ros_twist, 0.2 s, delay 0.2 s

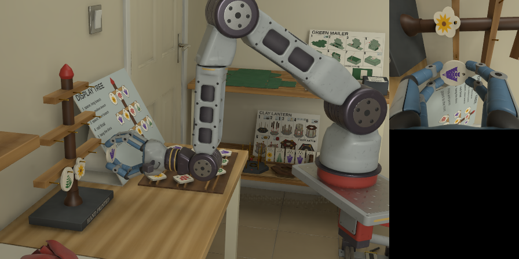R 900 -185 134, 84 -55 1, 0 1 100, 42, tips 19 -28 146, 18 29 146, -18 30 146, -18 -29 146. Base. Camera 1152 1109 614, -33 -89 -30, -94 34 2

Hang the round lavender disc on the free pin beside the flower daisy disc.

twist: {linear: {x: 0.068, y: 0.015, z: -0.024}, angular: {x: 0.02, y: 0.01, z: 0.02}}
gripper: {position: 0.027}
thumb: {thumb_x: 0.000, thumb_y: 0.000, thumb_z: 0.000}
index: {index_x: 0.000, index_y: 0.000, index_z: 0.000}
middle: {middle_x: 0.000, middle_y: 0.000, middle_z: 0.000}
ring: {ring_x: 0.000, ring_y: 0.000, ring_z: 0.000}
cmd_vel: {linear: {x: 0.000, y: 0.000}, angular: {z: 0.00}}
